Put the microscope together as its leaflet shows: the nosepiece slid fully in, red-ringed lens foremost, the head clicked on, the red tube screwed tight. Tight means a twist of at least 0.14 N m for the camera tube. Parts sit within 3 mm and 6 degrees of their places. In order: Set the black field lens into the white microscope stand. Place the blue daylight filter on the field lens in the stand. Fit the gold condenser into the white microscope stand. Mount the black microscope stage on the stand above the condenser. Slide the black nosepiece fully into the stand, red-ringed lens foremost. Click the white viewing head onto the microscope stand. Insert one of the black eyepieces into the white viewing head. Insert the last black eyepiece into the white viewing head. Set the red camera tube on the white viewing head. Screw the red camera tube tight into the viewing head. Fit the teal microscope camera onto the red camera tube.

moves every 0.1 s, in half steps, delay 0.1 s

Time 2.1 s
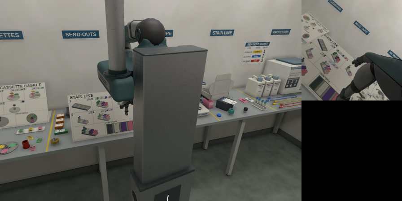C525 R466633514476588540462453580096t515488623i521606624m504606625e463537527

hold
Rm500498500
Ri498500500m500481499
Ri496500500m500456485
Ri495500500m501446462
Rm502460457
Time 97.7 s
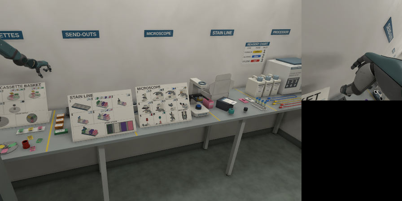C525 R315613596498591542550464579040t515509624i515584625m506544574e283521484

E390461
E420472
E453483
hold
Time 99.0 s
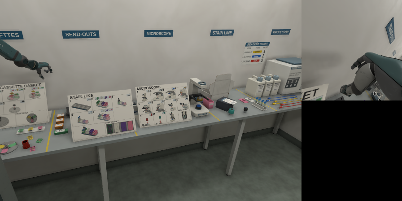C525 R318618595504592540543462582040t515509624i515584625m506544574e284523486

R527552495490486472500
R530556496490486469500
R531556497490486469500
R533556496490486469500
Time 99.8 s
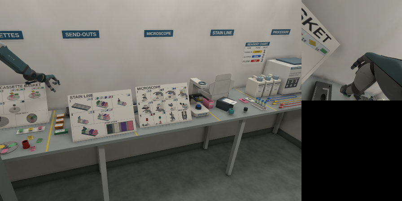C525 R333642593537588530507465593040t515509624i515584625m506544574e292539495

R533558496489486471500
R531558497489486471500
R531560497489486471500
R531560497489486471500
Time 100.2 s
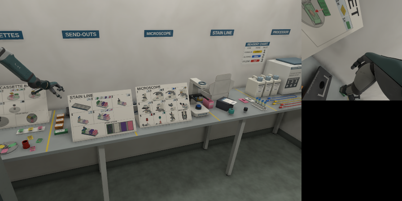C525 R341656593554579527488475596040t515509624i515584625m506544574e295550498

R531560497489486471500
R531560497489486471500
R534560497489486471500
R531560497489486471500
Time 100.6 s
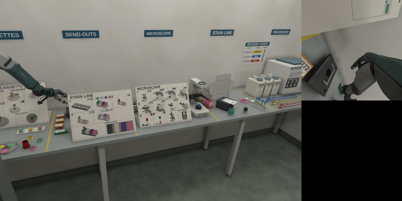C525 R348667592566570527476486596040t515509624i515584625m506544574e299563501

R529554497488488473500
R524546498489490478500
R517532499493492485500
R512522498497496490500
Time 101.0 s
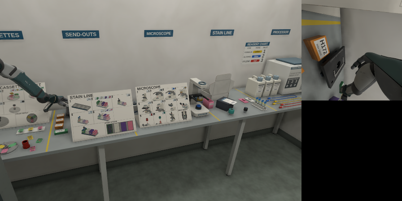C525 R354677592575560527466499594040t515509624i515584625m506544574e301574501

R506510498498498494500
hold
hold
hold
R498520501
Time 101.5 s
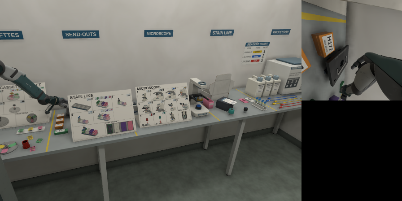C525 R354678592576559528466500594040t515509624i515584625m506544574e301576501

R500538500
R499546498
R499542498
R497536500
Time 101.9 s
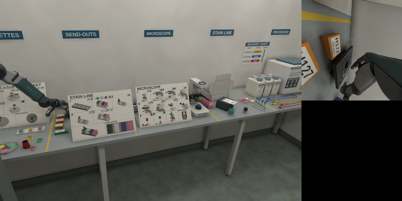C525 R354686592576559527466500594040t515509624i515584625m506544574e301584501

R498528501
R500516500
hold
R499502498
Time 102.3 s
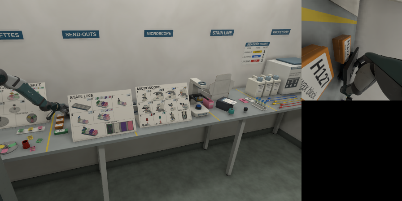C525 R354690592576559528466500594040t515509624i515585625m506544574e301588501

R497502500500500500500
hold
R500502500
hold
Rt500506500i501495500
hold
Rt500506500i501495500
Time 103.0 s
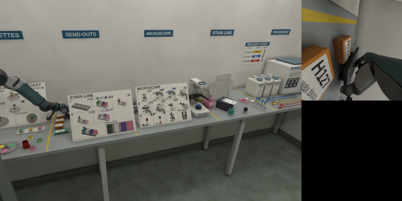C525 R354690592576559528466499594035t515513624i514582625m506544574e301589501

Rt500504500i500495500
Rt500498500i500495500
Ri501495500
Ri501495500
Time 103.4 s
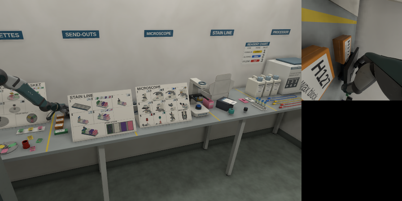C525 R354691592576559528466499594033t515513624i514578625m506544574e301589501

Ri501495500
Rt500502500i501498500
Rt500506500i501495500m500500499
Rt501510499i502492499m500500497
Rt501511499i502490499
Rt501511498i502488498m500500497
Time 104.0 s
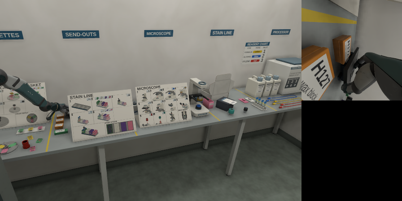C525 R354690592576559528466499594030t515515624i515576625m506544571e301589501

Rm500500497
Rt500511499m500500497
Rm500500497
hold
Rt501514498i502486498m500500497
Rt502524495i503476494m500500497
Rt502532492i504469491
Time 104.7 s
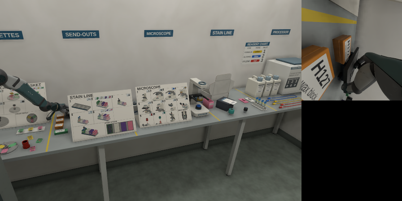C525 R354690592576559528466499594029t515515624i515575625m507544566e301589501

Rm500501498
Rt503532492i505468490
hold
Rm500500499
R500498500
R500480500
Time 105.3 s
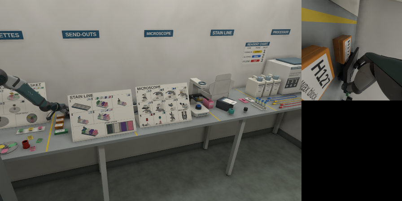C525 R354690592576559528466500594029t515516624i515574625m507545563e301589501

R499460498
R500444500
R496436495
R489430481
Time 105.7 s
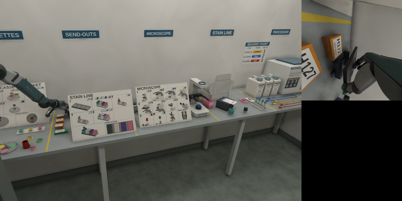C525 R354679591576559528466500594029t515516624i516574625m507545563e301578501

R482424466
R472420453
R465416446501500502500
R460418442
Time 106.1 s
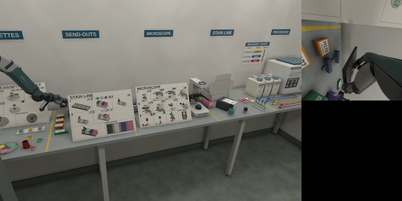C525 R347662580576559528465500594029t515516624i516574625m507545563e299556499

R456418443500498500500t504533491
R450422446500496500500
R442426446500496500500
R432434450500494500500
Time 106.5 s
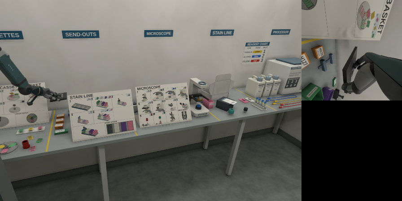C525 R335646569575559530462500593029t515516624i516574625m507545563e293535492

R423442455500490500500
R413458461500488500500
R404472466501486502500
R399480469501484502500
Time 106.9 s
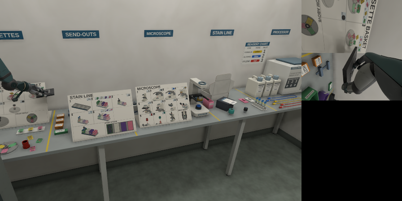C525 R319639561572559536455500589029t515516624i516574625m507545563e284523486

R397480474500482500500t505533491i503469490
R399476472500482500500
R400470471501482502500
R402460470501482502500
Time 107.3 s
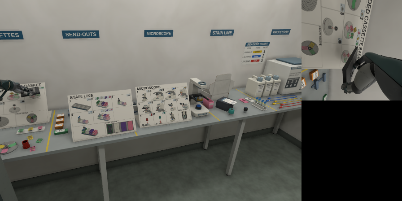C525 R298634556567559545444500583029t516516624i515574625m507545563e275516481

R405454470500482500500
R416454471500482500500
R430458475501486502500
R449466483501490502500
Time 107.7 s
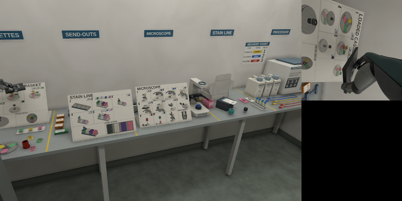C525 R279623549560559554433500574029t516516624i515574625m507545563e267507471

R465476490500492500500
R482488494
hold
R497498500501500502500
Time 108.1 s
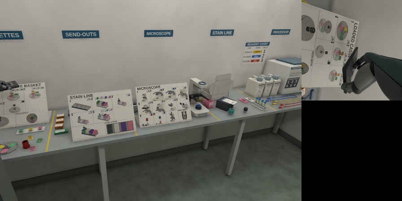C525 R276621548559559555431500573029t516516624i515574625m507545563e265505467

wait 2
R500498500 B500500501
B497500502
R500498500501500502500 B492500505
B485500508
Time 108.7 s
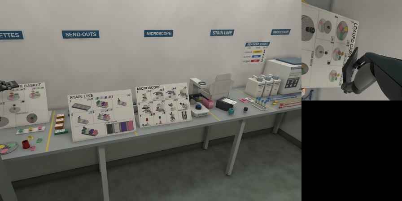C525 R277621548558559556431500572029t516516624i515574625m507545563e266505467

B479500511
B474500514
R499498498 B468499517
B463499520
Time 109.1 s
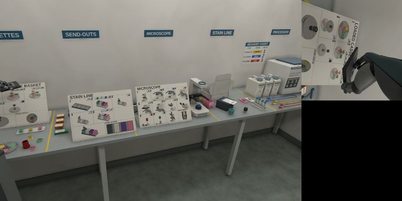C525 R281621545557559557429500570029t516516624i515574625m507545563e275505464

B457499521
B453499523
B448499526
B444499528
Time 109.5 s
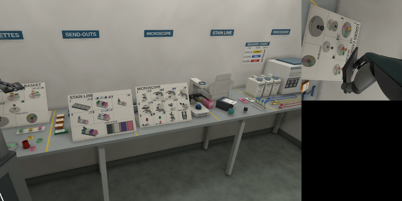C525 R291621540552559561424500565029t516516624i515574625m507545563e291505459

R497498499 B440498531
B437498533
B434498533
B431498534
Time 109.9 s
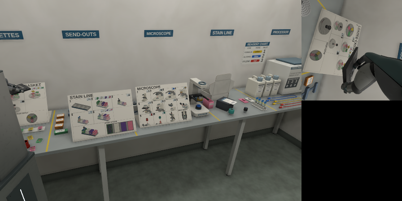C525 R307621534546559566418500557029t516516624i515574625m507545563e313505453

B429497537
B427497537
B426497536
B426497536
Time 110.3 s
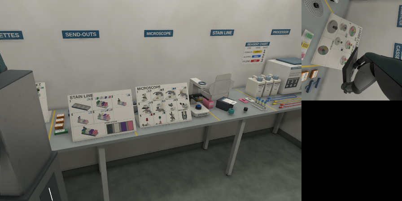C525 R325621530538559571412500547029t516516624i515574625m507545563e340505450

B426497537
B426497536
B426497536
B428497536
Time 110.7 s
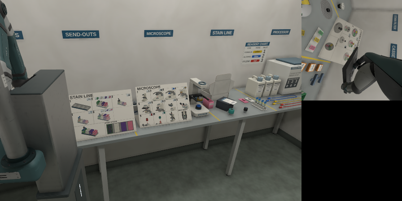C525 R341621528530559575407500538029t516516624i515574625m507545563e367505450

B430498535
B432498533
B435498533
B438498532
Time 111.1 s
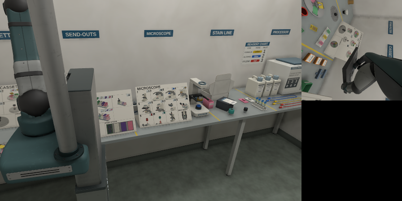C525 R361621527521559578404500527029t516516624i515574625m507545563e393505453

B442498529
B445498528
B450498525
B455499522
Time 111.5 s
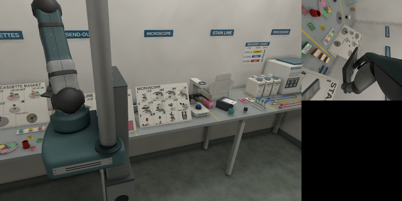C525 R373621528515559579402500519029t516516624i515574625m507545563e413505456

Rt502533491 B460499519
B465499517
R500498500 B470499515
B476499511
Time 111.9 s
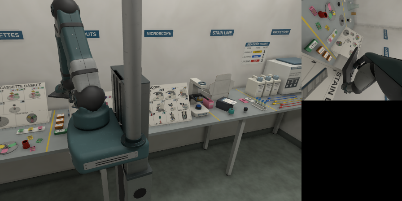C525 R382621529511559580401500513029t515516624i515574625m507545563e426505460

B482499508
B488499506
B494499504
B497499502
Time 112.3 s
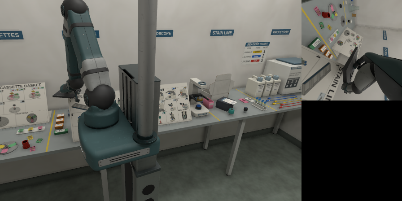C525 R387621531509559580401500511029t515516624i515574625m507545563e430505462

B496499501
B493499501
B489499500
B485499498
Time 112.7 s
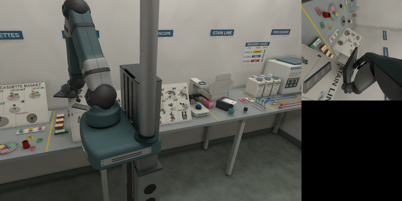C525 R388621531509559580401500511029t515516624i515574625m507545563e433505463

B480500496
B477500495
B473500494
B470500493
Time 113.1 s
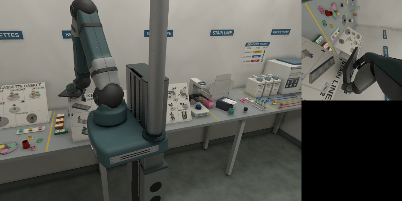C525 R396621535509559580401500511029t515516624i515574625m507545563e442505467

B466500492
B463500492
B460500491
B456501491
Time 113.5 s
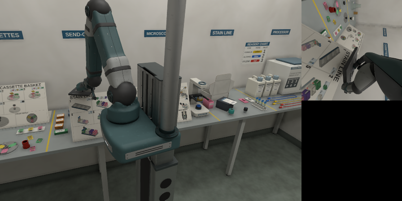C525 R411621541509559580401500511029t515516624i515574625m507545563e456505473

B453501491
B450501492
B447501493
B444501493
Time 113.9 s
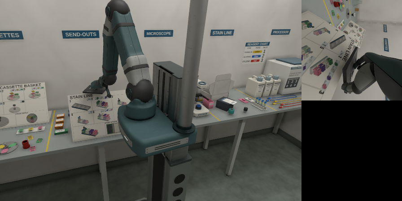C525 R431621551510559580401500513029t515516624i515574625m507545563e476505482

B442501494
B439501494
B437501494
B434501495
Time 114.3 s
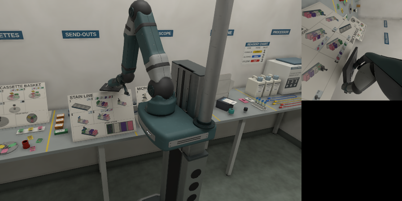C525 R460621563512559580401500515029t515516624i515574625m507545563e501505493

B433501495
Rt504533491 B431501496
B430501496
B428501496
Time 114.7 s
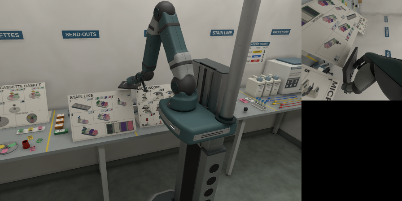C525 R485621574513559580401500516029t515516624i515574625m507545563e529505504

B426501496
B425501496
B425501496
B424501496
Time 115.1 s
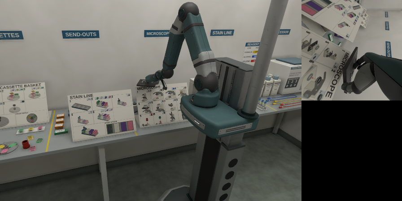C525 R517621586514559579402500518029t515516624i515574625m507545563e560505516

B423501496
B423501496
B423501496
B423501496
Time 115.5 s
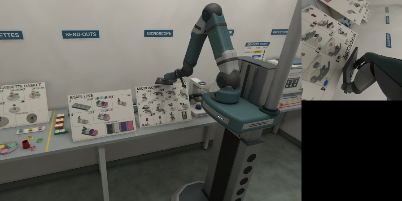C525 R554621600516559579402500520029t515516624i515574625m507545563e591505528

B424501496
B424501496
B424501496
B425501496
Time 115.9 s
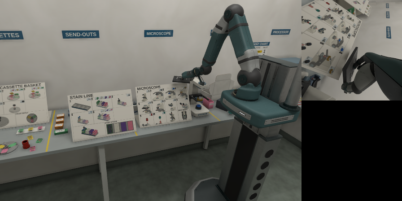C525 R587621612517559579402500521029t515516624i515574625m507545563e623505539

B426501496
B427500496
B429500496
B431500495
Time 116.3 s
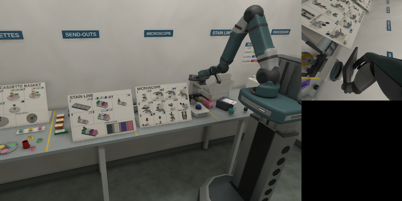C525 R618621622518559579403500523029t515516624i515574625m507545563e654505549

B433501495
B434500495
B436500496
B438500496
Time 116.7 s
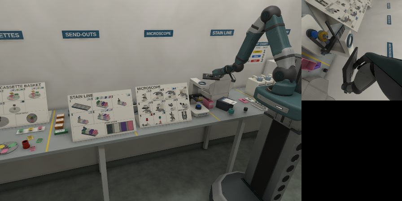C525 R644621630519559578403500524029t515516624i515574625m507545563e681505558

B441500495
B444500496
B447500496
B449500496
